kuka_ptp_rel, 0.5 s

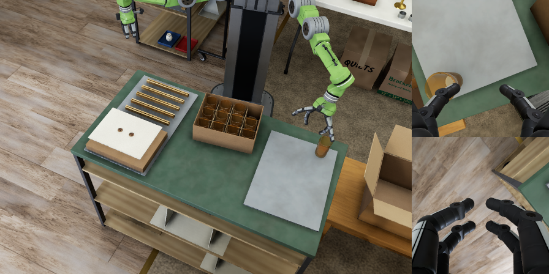R joints 66 -5 75 36 131 133 29, 268 -616 148, 0 0 -100, 81 59 0, 15, tips 19 -15 146, 18 15 147, -18 15 146, -18 -15 147. L joints 25 25 55 14 50 -95 61, 671 368 150, 36 -23 -90, -52 -85 1, 126, tips 18 98 131, 18 -104 128, -18 -38 147, -18 37 147. Torso joints 771. Base. Camera 1838 112 1482, -60 -11 -79, -22 97 3

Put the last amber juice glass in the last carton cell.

R: PTP_REL {A1 0.09, A2 0.01, A3 0.00, A4 -0.01, A5 0.04, A6 -0.01, A7 -0.08}
R: GRIP(14.5)
L: PTP_REL {A1 3.50, A2 19.21, A3 -20.42, A4 -4.64, A5 -5.23, A6 9.46, A7 0.27}
